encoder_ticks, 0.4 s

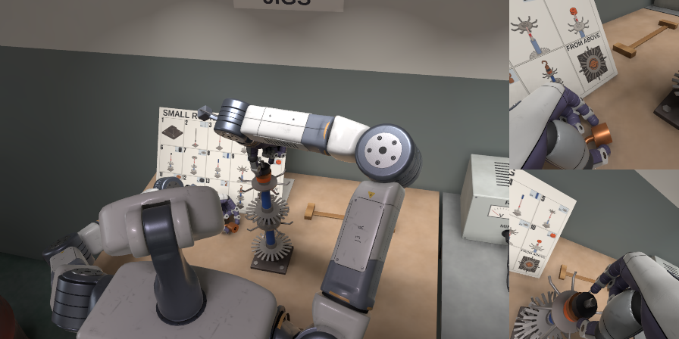R joints 132 13 -104 97 93 -88 98, 518 3 337, 1 0 -100, 95 -32 1, 23, tips 15 20 124, 14 72 126, 6 44 63, -10 42 57, -22 42 51. L joints 48 44 -51 83 92 -53 5, 599 152 19, -24 -52 -82, -90 43 -1, 16, tips 15 -25 124, 15 -69 125, 6 -43 73, -10 -40 65, -21 -39 59. Torso joints 631. Base. Camera -361 -301 1075, 73 27 -63, 29 -95 -8
3547,2199,869,3150,3105,1044,3162,23,15,20,124,14,72,126,6,44,63,-10,42,57,-22,42,51,2590,2543,1463,2995,3094,1448,2103,16,15,-25,124,15,-69,125,6,-43,73,-10,-40,65,-21,-39,59,631,0,0,2048

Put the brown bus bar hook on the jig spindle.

3424,2370,985,3205,3120,1280,2558,23,14,19,125,14,72,126,6,44,70,-10,40,64,-21,40,57,2590,2543,1463,2992,3094,1448,2102,20,15,-22,125,15,-72,126,6,-43,74,-10,-40,66,-21,-39,60,632,0,0,2048
